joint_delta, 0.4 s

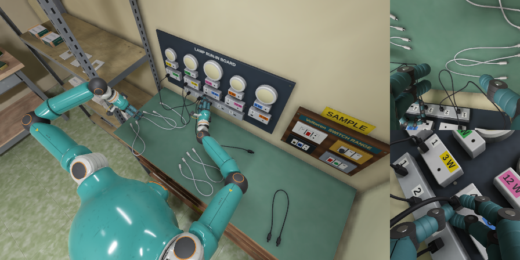R joints 90 21 -76 71 140 36 -32, 691 169 197, 80 59 10, 25 -48 84, 0, tips 0 -9 145, 12 13 146, -12 -1 142. L joints 143 122 -104 127 110 -79 -65, 382 362 262, 31 -22 -93, 17 97 -17, 60, tips 0 39 146, 12 -38 146, -12 -38 147. Torso joints 435. Base. Camera 104 -300 1024, 40 38 -83, 61 -79 -7

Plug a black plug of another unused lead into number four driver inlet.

R506486505466493479513500t500515493i500477489m500496498 L500500500500500500499501t500500500i500500500 B500500500
